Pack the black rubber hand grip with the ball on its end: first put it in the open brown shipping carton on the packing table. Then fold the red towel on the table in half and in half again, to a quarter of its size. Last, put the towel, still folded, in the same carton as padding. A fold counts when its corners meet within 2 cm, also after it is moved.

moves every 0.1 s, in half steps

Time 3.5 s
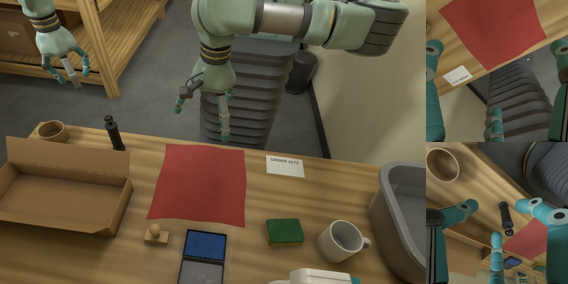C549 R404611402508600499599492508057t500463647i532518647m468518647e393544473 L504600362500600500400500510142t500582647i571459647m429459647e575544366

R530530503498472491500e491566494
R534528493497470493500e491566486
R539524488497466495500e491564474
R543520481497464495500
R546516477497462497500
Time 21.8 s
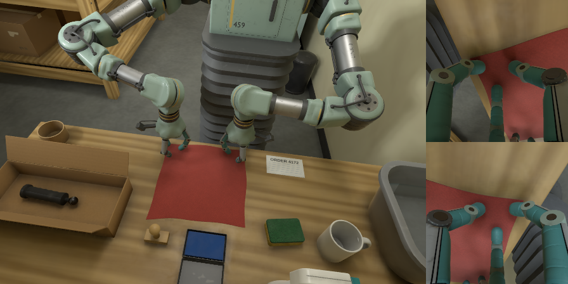C549 R474664384500600500532500595038t500473646i524514646m477514646e413588414 L530664382500600501520501402038t500527647i523487647m477487647e598597372

hold
Rm500500501
Ri500500501
Rt500499501
Rt500504501i497498501m504498501 Lt500495500i496502500m504502500
R504506501t500504500i496498500m504498500 L498504500
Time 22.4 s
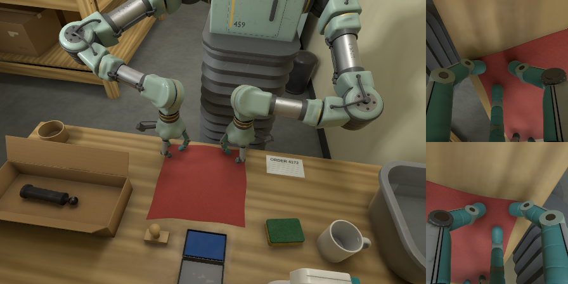C549 R474664384500600500532500595035t500475647i522513647m478513647e413588414 L529664382500600500520500402034t500525647i522488646m478487647e598598372

R506506499t500505500m504497500 L497504497t500495500i496502500
R507508497t500506500i496498500m502498500 L497504497t500495500i496502500m504503500
R507506497i496498500m500499500 L495504497t500495500i496502500m504503500
R507506497t500505500 L495504497t500496500
R509506498t500504500i497498500 L495504495t500496500i496502500m504503500
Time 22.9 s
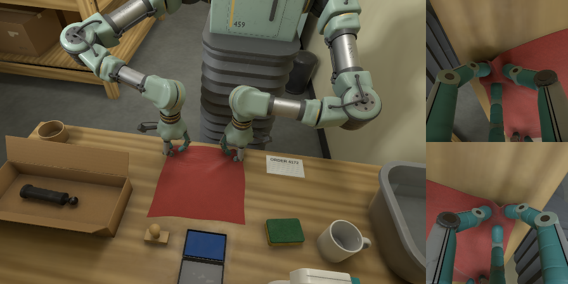C549 R475664383500600500532500595023t500484646i517510646m481512646e414589413 L528664381500600500520500402021t500517646i516491646m483489646e597598372

R509506498t500504500i497498500 L495504495t500496501
R509506498t500503501i497498501 L495504497t500497501i497502501m503503501
R509506498t500503501i497498501 L495504497t500496501i497502501m503503501
R509506498t500503501i497498501 L495504497t500496500i497502500m503503500
R509506498t500503501i497498501 L495504497t500495500i496502500m503503500
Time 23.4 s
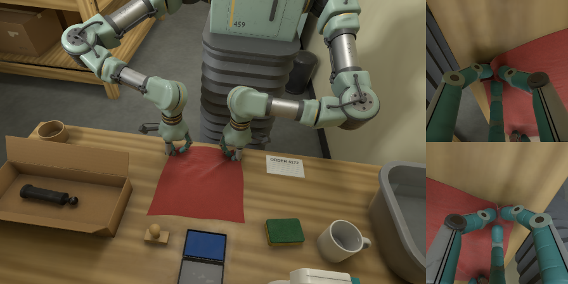C549 R477664382500600500532500595014t500491646i512507646m481512646e415589411 L527664380500600500520500402009t500510646i512493646m489493646e596597371

R509506498t500503501i497498501 Lt500495500i496502500m504503500
Rt500504501i497498501 L496504499t500501500i501500500
Rt500504500i496498500 Lt500501500i501500500m504504500
Rt500505497i493495496m506496497 L500506500m504504500
R504498499t500517489i478486484m522487488 L501496496t500493497i492504496m506505496
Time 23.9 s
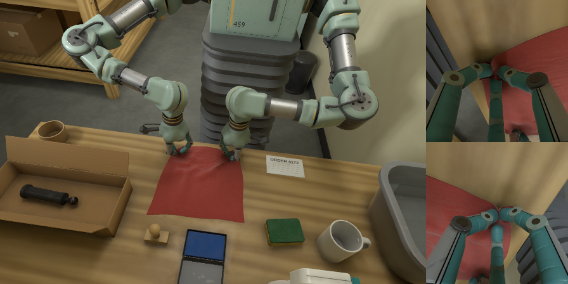C549 R477664381500600500532500595010t500494647i509507647m481511646e416589411 L526664380500600500520500402008t500510647i514493647m492494647e595597371

R504480491t500526481i467480471m533481477 L501478488t500482490i477512486m519513485
R504450480t500529478i465478466m530483476 L499450477t500472481i466519472m531520471
R504416470t500527479i466478467m522488482 L496416471t500471478i466519469m534521466
R506414475 L497414475m533521467
R503438484 L499440485t500472479
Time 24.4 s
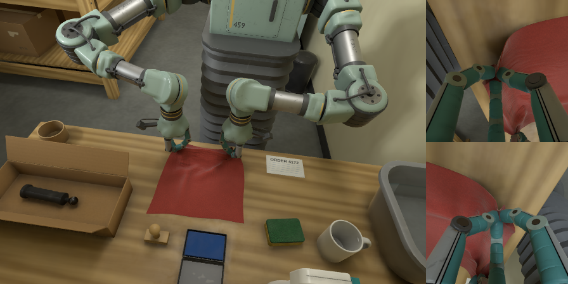C549 R478653377500600500532500595000t500497645i508508646m494503640e416583408 L525652375500600500520500402002t500507646i510495645m493494646e595590368

hold
L502490500
hold
hold
R506456501 L504456501
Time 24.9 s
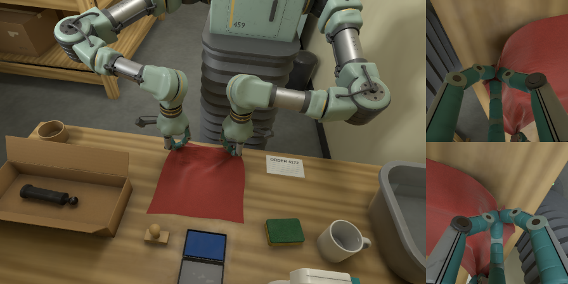C549 R478651376500600500532500595000t500497645i508508646m494503640e416582407 L525651374500600500520500402002t500507646i510495645m493494646e595588368

R507414504 L505416503
R509380504 L507380504
R510370510 L510372510
R510368512 L510368512
R510368512 L510368512
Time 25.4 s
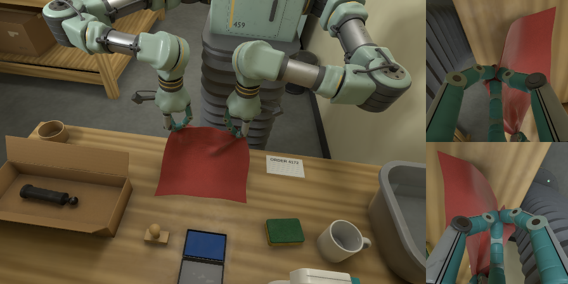C549 R479627377500600500532500595000t500497645i508508646m494503640e415570405 L526627375500600500520500402002t500507646i510495645m493494646e595574364

R510370512 L510370512
R510376512 L510376512
R510392512 L510392512
R507416506 L507416506
R504460480 L504462480
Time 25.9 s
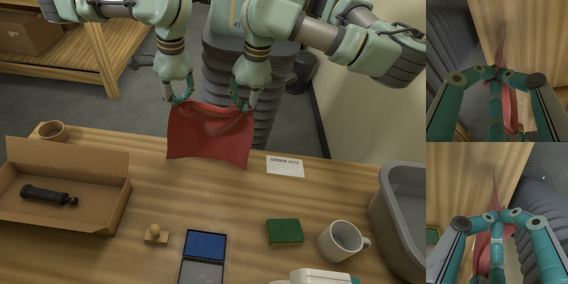C549 R480607379500600500532500595000t500497645i508508646m494503640e415556404 L527606377500600500520500402002t500507646i510495645m493494646e595557363

R501504451 L501506451
R497542421 L497544421
R494566405 L497566403
R495580401 L496580399
R495588403 L497588403e494554501
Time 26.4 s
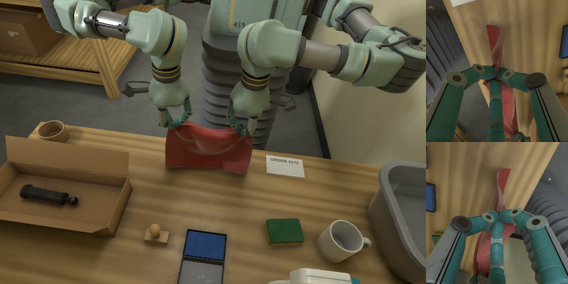C549 R479616362500600501532499595000t500497645i508508646m494503640e419559400 L526615360500600501520501402002t500507646i510495645m493494646e596560363

R496590407 L496590407e487558501
R495592409 L495592409e479562504
R495594409 L495594409e472556504
R496594415 L496594415e468558507
R498598454 L500598455e477562509
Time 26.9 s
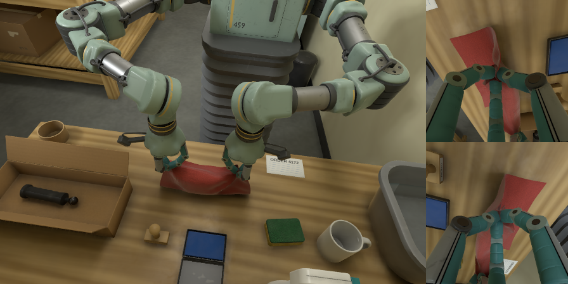C549 R478635343500600501532499595000t500497645i508508646m494503640e428569393 L525635341500600501520501402002t500507646i510495645m493494646e592571364

R502600502 L504600501
R505596552 L505596552
R506586583 L506586583
R507570588 L507572590
R508556575 L508556577
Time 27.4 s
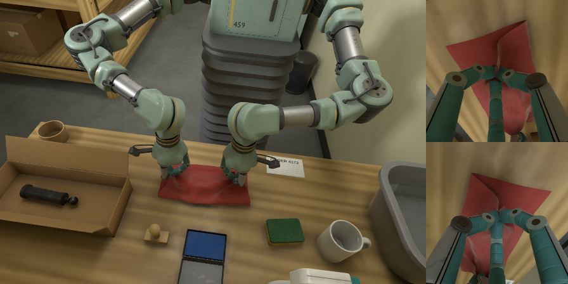C549 R479654353500600500532500595000t500497645i508508646m494503640e426581397 L526654352500600500520500402002t500507646i510495645m493494646e594585367

R506536548 L506536548
hold
R502504509
hold
hold
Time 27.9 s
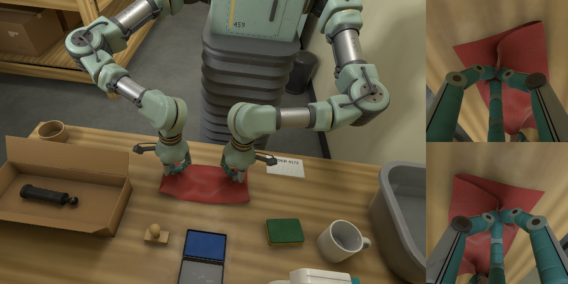C549 R479658358500600500532500595000t500497645i508508646m494503640e424584400 L526657356500600500520500402002t500507646i510495645m493494646e595589368

L503496505
hold
hold
hold
hold
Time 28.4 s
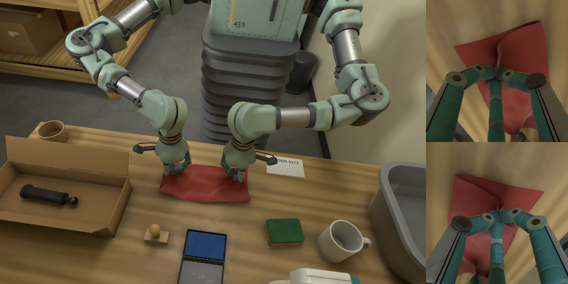C549 R479657358500600500532500595000t500497645i508508646m494503640e424584400 L526657356500600500520500402002t500507646i510495645m493494646e595589368

hold
R501498504 L502498502
R500502518 L503504513
R499508534500502500500 L505512524500502500500
R498516549 L507520532
R497520551 L509526533
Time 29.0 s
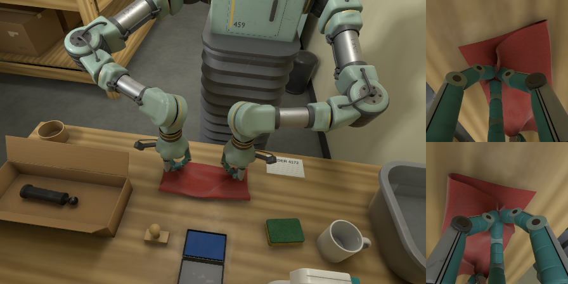C549 R479659362500600500533500595000t500497645i508508646m494503640e422585402 L527659358500600500519500402002t500507646i510495645m493494646e596590369

R499526543500502500500 L507528526500502500500
R501526531 L506526518
R504522519
R502512511 L503508505
hold
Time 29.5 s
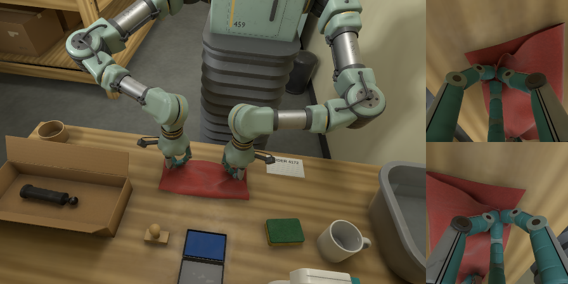C549 R479663368500600500533500594000t500497645i507508646m493503640e421589405 L528664362500600500518500402002t500507646i510495645m493494646e596594370

hold
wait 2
R497500503t500522483i470479472m519490485 L503498503t500476482i470517474m529519472
R495500503t500504494i487489488m505497497 L506498501t500493493i486508489m513509488
R493500505t500483501i509502499m488507505 L508500502t500514500i507495500m490497499
R493500505t500481501i517507501m482512507 L508500502t500521501i515490502m482491501
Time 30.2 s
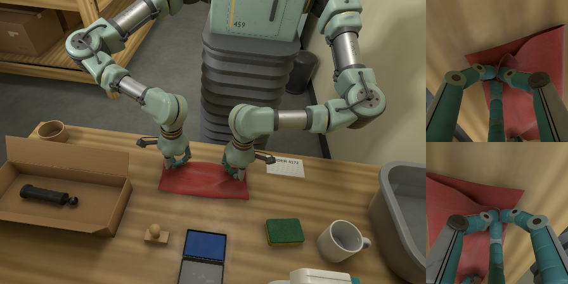C549 R478664368500600500533500594002t500492644i508507644m492502639e420589405 L528664362500600500518500402005t500510644i510496644m492495644e597594370

R493500505t500475502i520509502m479515508 L507498504t500522502i518488503m479489502
R495498503t500485501i513507502m488508503 L507496504t500514502i513492502m486492502
R495498503t500489501i507504501m495503501 L509498504t500508501i509494501m491495501
R497498503i504502501m497502501 L510500502t500504501i506496501m495497501
R495498503t500501500i498498500m503499500 L510500502t500498500i497502500m503501500
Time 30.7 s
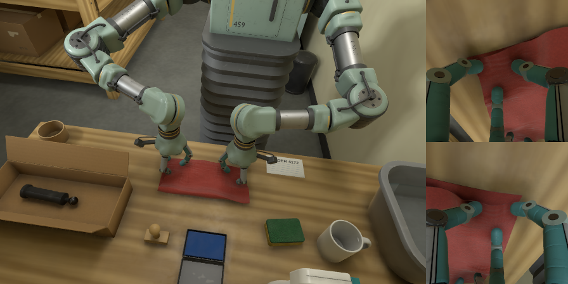C549 R476664368500600500533500594044t500468646i525515646m475514646e419588406 L529664362500600500518500402046t500531646i526484646m473485646e598594370

R495498503t500510498i489493496m511494496 L510500502t500489497i487508496m513507496
R495500505t500517494i480488491m520489490 L509500504t500481493i477514490m523513490
R495498505t500518493i479488489m521488489 L509500504t500481492i476514488m524513488
Rt500509497i491495496m510495496 L507498504t500491497i489507495m511506495
R495496503t500487506i517510508m483510508 L510496502t500500502i499500502m501500502
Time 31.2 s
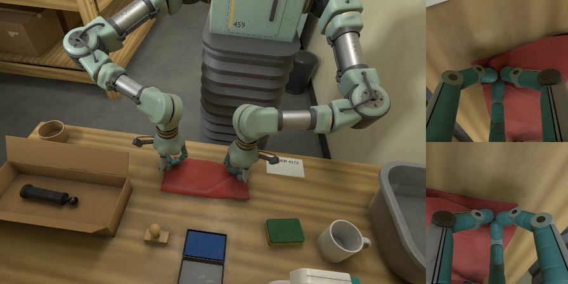C549 R475664369500600500533500594003t500486640i506504638m493503638e418588407 L531664362500600500518500402006t500514640i508496639m491496639e600594370

R497496503 L508496502t500502503i503498503m498498503
R495498503 L508496502t500503503i504497504m497497504
Rt500496501 Lt500502502
Rt500498500m496503501 Li503498503m497498503
Rt500498500m496503501 L503498503t500501501i502499502m497498502
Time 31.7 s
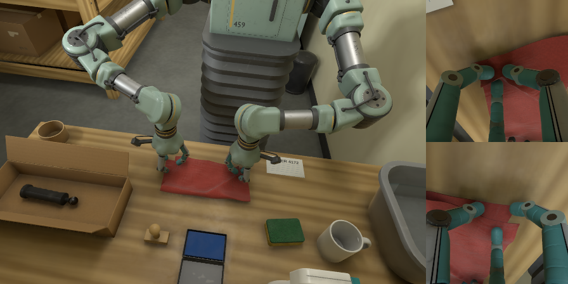C549 R474664369500600500533500594039t500472647i524514646m477513646e418588408 L532664362500600500518500402015t500517645i512493644m487493644e600594370

Li502499501
Ri502500500m496502502 Lt500501501i502499501
Rm496502502 Lt500501501
Li502499501m498499501
Rm496503502
Rt500501500i499500500
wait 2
Rm496503501 L502498500
L502496500
hold
Rm496502502 Lt500501501
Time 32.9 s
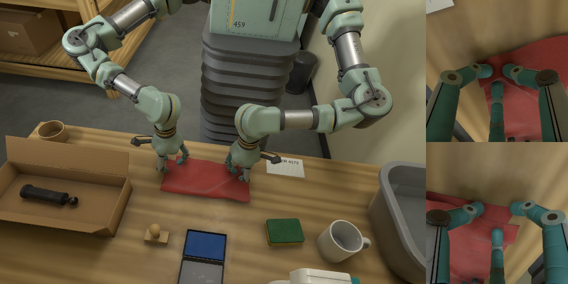C549 R474664369501600500533500594041t500471647i525514646m475515647e418588408 L532664362500600500518500402019t500518646i514492646m485491646e601593370

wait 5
L502494502
L502492502
hold
Lt500508500i508495501m493496501
Lt500511500i511494501m490494501
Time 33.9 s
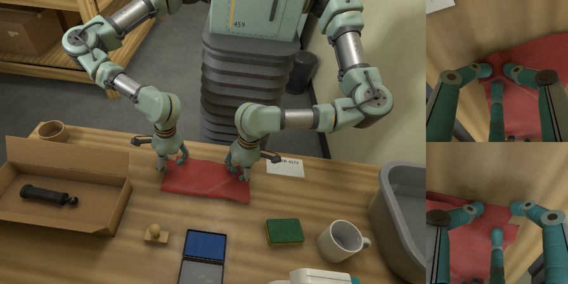C549 R474664369501600500533500594041t500471647i525514646m475515647e418588408 L532663362500600500518500402023t500520647i516491646m483490646e601593370

Lt500509500
Rm496502501 Li505497500
hold
hold
hold
R503480503 L502478502
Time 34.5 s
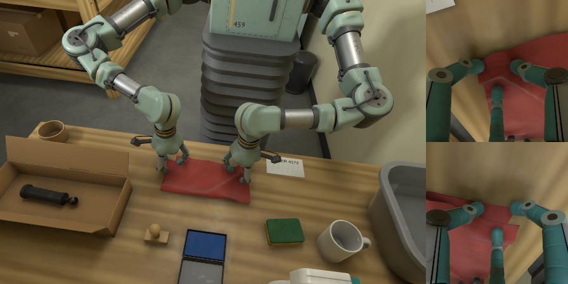C549 R474664369501600500533500594041t500471647i525514646m475515647e418588408 L532663362500600500518500402042t500529647i525486646m474485647e601593370

R503460503 L502458502
R503438503m497501501 L502438500
R502432502m502499499 L503432503
R502446502m503498499 L503448503
hold
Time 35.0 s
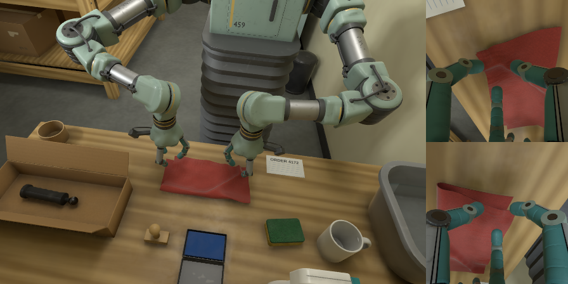C549 R474654369500600500533500594043t500471647i525514646m473515647e416583407 L532653362500600500518500402043t500529647i525486646m474485647e601587368

L502488502
hold
hold
hold
R515506507493500494500 L503508505492500508500
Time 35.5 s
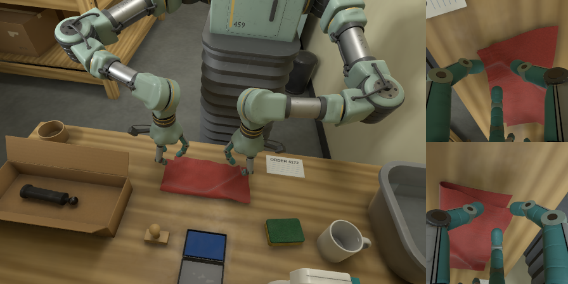C549 R474653369500600500533500594042t500471647i525514646m474515647e416582407 L532652362500600500518500402043t500529647i525486646m474485647e601586368

R530516513486500489500 L502520509486500517500
R545528520478500481500 L501534513478500528500
R550534523474500478500i501500500 L501540515475500531500
R541540519480500481500 L501546513480500526500
R526542514486500489500 L502548509486500515500
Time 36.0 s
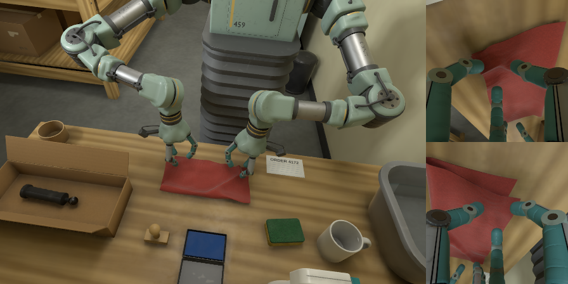C549 R482659372512598486534509594042t500471647i525514646m474515647e414590413 L531659364483598486519490402043t500529647i525486646m474485647e610595373

R513532505 L501536506
R503518503 L500520502497500503500
R496504501
R487500503
R481500502 L502502502
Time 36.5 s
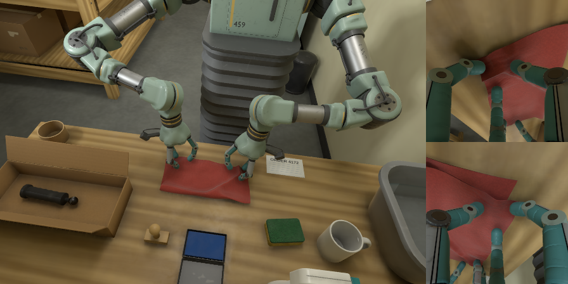C549 R482663372514598484534510593041t500471647i524514646m474515647e414593415 L531663364481597485519488403041t500529647i523487645m474485647e612599375

R477498501 Li502498502
R475498501i501501501 Li503498502
R476498499
R480498496i502501501 Li504497503
R484498490
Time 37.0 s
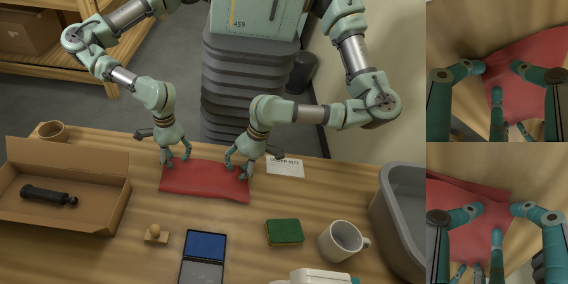C549 R477663372514598485534510593041t500471647i524515646m474515647e411591418 L531662364481597485519488403041t500529647i523487646m474485647e612599375

R488498487 Li505497503
R491498484
R497498487i503500501 Li505496502
Li506496502
Ri503500501
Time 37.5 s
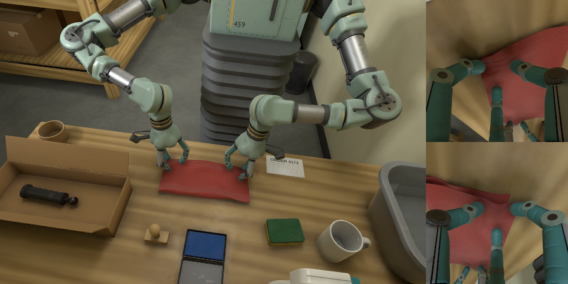C549 R475663369514598485534510593042t500471647i524515646m474515647e411591418 L531662364481597485519488403042t500529647i524486646m474485647e612599375

Ri503500501
R502498500i503500501
Li506496503
R502492500500498500500 Li507496503
R502482500498494502500i503500501 Li507495503
R502476502497486503500
R502482502494476507500i499500500
R503490503494466509500i498500499
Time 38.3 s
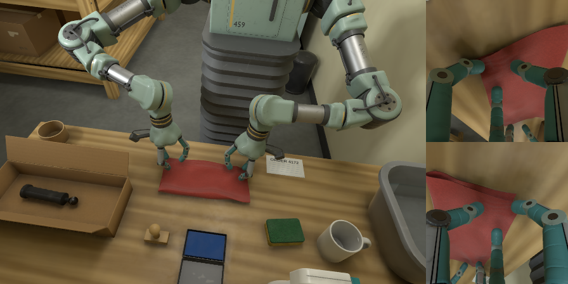C549 R476660369513598484528512595043t500471647i527515648m474515647e411589417 L531662364481597484519488403042t500529647i524486646m474485647e612599375

R503496503494462511500 Li508495502
R505498503492460510500
R503500503491458512500
R503500503491458512500
R503498503491458512500 Li508495503
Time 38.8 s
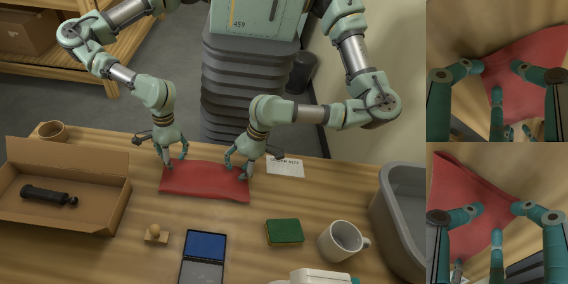C549 R476660369510598482499518598042t500471647i525515647m474515647e411587415 L531662364481597484519488403042t500529647i525486646m474485647e612599375

R505498503494460511500
R505498503494460511500
R503498503494464511500
R503498503494470509500
R503498503495478505500
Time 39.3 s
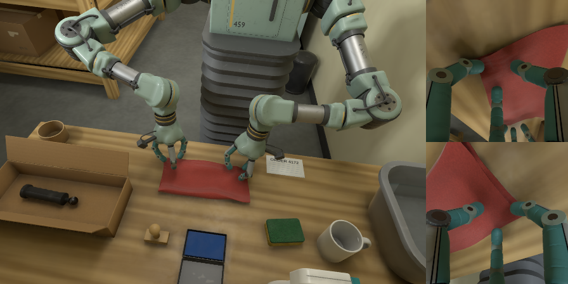C549 R476660370508598480471522593042t500471647i525515647m474515647e412585414 L531662364481597484519488403042t500529647i525486646m474485647e612599375

R503498503497488503500 Li508494503
R502498502
hold
Li509494503
hold
R502498500500502500500
R502504502500514500500e503502495
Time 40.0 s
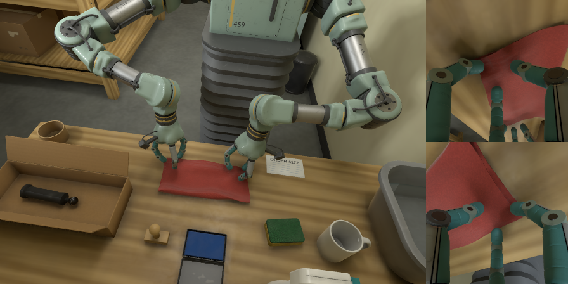C549 R476660370508597479466522591042t500471647i525515647m474515647e412585414 L531662364481597484519488403042t500529647i525486646m474485647e612599375

R501510504500524500500
R501516504500524500500
R501516504
R502512502
R502506502500502500500
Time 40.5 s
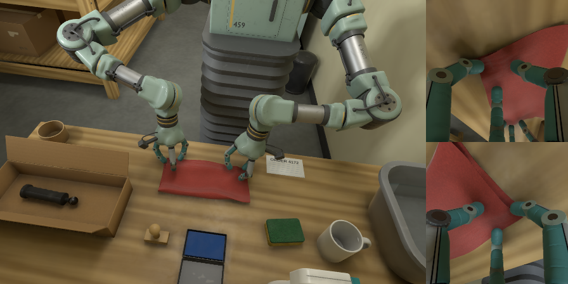C549 R476663370505597478477522595042t500471647i525514646m475514646e413587413 L531662364481597484519488403042t500529647i525486646m474485647e612599375

R502504500500510500500
R501504496500518500500
R501504494500528500500
R499504494500532500500m500501501
R499504494500534500500
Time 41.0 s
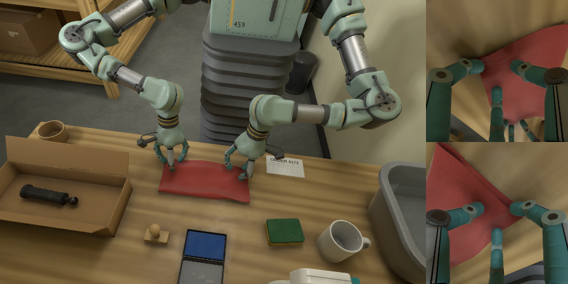C549 R476663369503597478487522597041t500471647i525514646m475514646e414588413 L531662364481597484519488403042t500529647i525486646m474485647e612599375

R499502494500534502500m499501501
R499502494500532502500i501502501 Li510493504
R499504494500528502500m498501501
R498504498500520500500
R500504500m497501501
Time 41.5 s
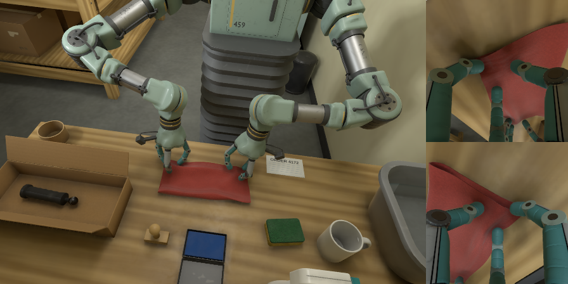C549 R475663368498597478510522597041t500471647i525514646m477515646e415590411 L531662364481597484519488403042t500529647i525486647m474485647e612599375

Ri501501501
Li510493503
Ri501502502m496500502
hold
R500504502500502502500t500503499i498499500m501498500
R498504502500508500500t500510497i488494496m511493496
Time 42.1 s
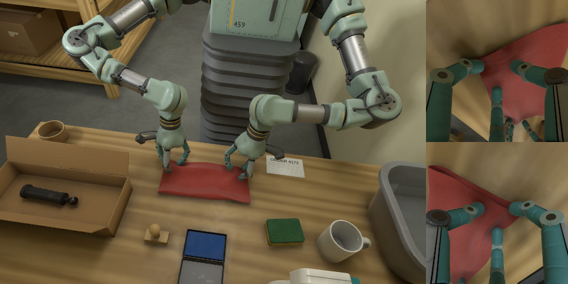C549 R475663368497598478512522597038t500473646i523513646m476514646e415590411 L531662364481597484519488403042t500529647i525486647m474485647e612599375

R496504501500514500500t500503499i495497498m505497498 Li510493502
R496502501498520500500t500508497i488493495m512493495 Li511493502
R496498499498524502500t500496502i506503503m495503503
R498498498498524502500i508504503
R500498498500520500500i508505503
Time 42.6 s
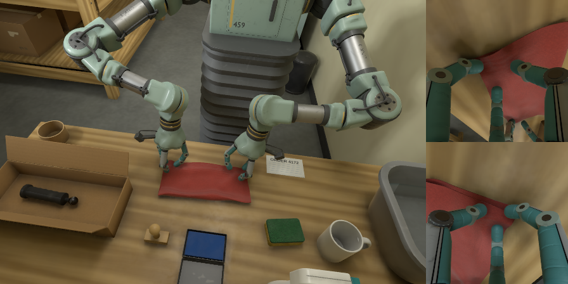C549 R474664367494597478526523594029t500475646i519510645m482511645e416591411 L531662364481597484519488403043t500529647i525485646m474485647e612599375

Ri506504502m493504503 Li510494503
R502492502i505504502m493503502
R502476502i505504502m492503502
R504464501504494501500i505504502m492503502
R507460497511486498500i501501500m498501500
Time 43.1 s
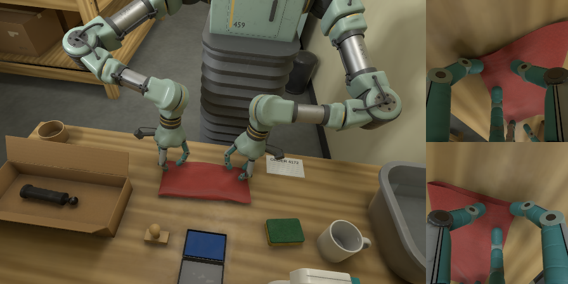C549 R474660367494598479528521593040t500474647i525515647m474515647e416590410 L531662364481597484519488403043t500529647i526485646m474485647e612599375

R511464494517476498500i499499500m502499500
R516468493521470496500i498498499
R518470494521468496500
R518472494521468496500 Li509494503
R515474495521472496500
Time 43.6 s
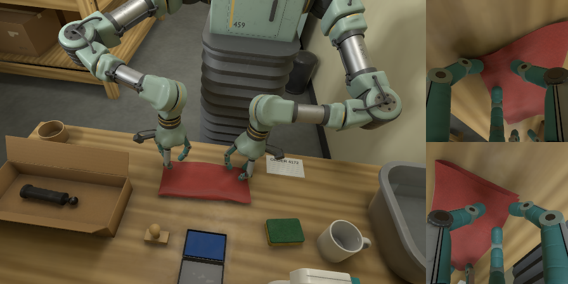C549 R476655366498600492511509599037t500474647i523513647m477513647e418584406 L531662364481597484519488403043t500529647i526485646m474485647e612599375

R513478497517476498500m501500499
R509484498513482499500
Li509495503
R504494501
hold
hold
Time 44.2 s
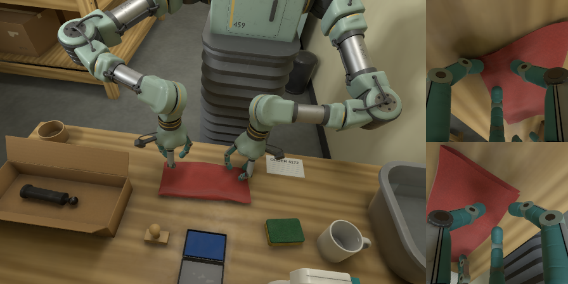C549 R478652366500600500499500600036t500474647i523513647m478513646e420581403 L531662364481597484519488403043t500529647i525485646m474485647e612599375

hold
L505482503
R504498501 L511456505503500497500
R513498499500496500500 L528424502506498491500
R526498495500490502500 L548404498511496486500i498501500
R541498489502482502500 L564394498516496483500i493504498
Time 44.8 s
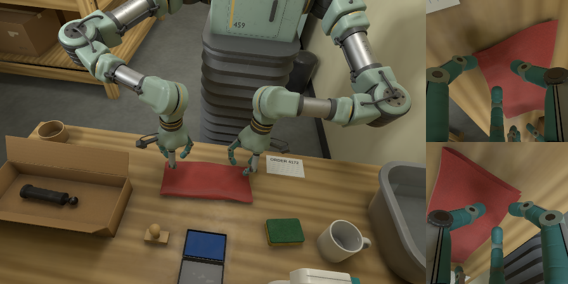C549 R480652365500600500497500600036t500474647i523513647m478513646e421581402 L534653364485598487520490402049t500529647i533481649m474485647e613592372

R559498482502476502500 L576394498519496480500i492504498
R573498475502470502500 L584398500516496481500i495503498
R584498473501466504500 L593406498514496483500
R588498470499464504500 L602422500511496486500
R590498471499464504500 L612438502508498490500
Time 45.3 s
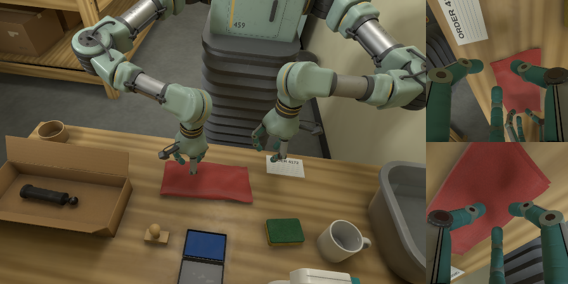C549 R494653360498600501476498597036t500474647i523513647m478513646e434581391 L552633363497600497522498402043t500529647i526485647m474485647e623574371

R590498471499466504500 L620452506
R586498472499468504500 L625462507
R575498476499472504500 L626468505
R559498482500478502500 L624470505
R535498489500486500500 L612472504
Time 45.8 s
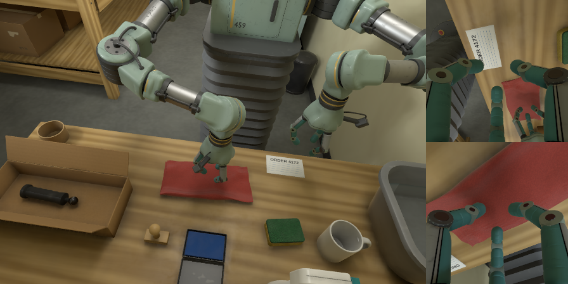C549 R510653354495600500456498590036t500474647i523513647m478513646e450579382 L577625364500600500522500403043t500529647i526485647m474485647e645566382

L595476505
R502498500 L560484505
hold
R498498502500500500500
R498498502
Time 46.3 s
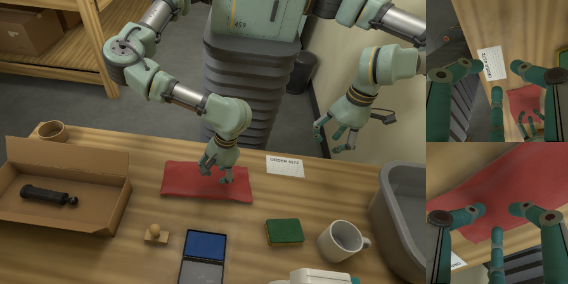C549 R513653354495600500453498588036t500474647i523513647m478513646e452579382 L590623365500600500522500403043t500529647i526485647m474485647e655564391

hold
hold
hold
hold
R495498503 L495496503
R495498503
